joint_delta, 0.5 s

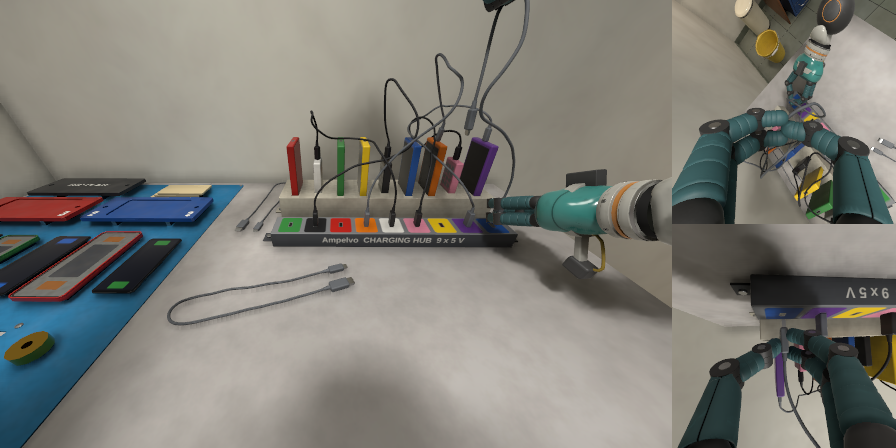R joints 53 75 -78 116 -11 -44 12, 539 -286 68, 87 12 -48, -14 99 0, 2, tips 0 -9 144, 12 10 146, -12 8 147. L joints 105 19 -62 58 107 -72 10, 515 -180 324, 0 -59 -81, -64 62 -45, 0, tips 0 6 130, 12 -4 131, -12 -3 130. Torso joints 484. Base. Head 0 33. Camera 197 0 260, 84 0 -54, 0 -100 0

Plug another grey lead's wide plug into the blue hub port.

R500490488487482500516498t500532478i500473485m500469481 Lt500493495i500506497m500505497 B500500500 E500500
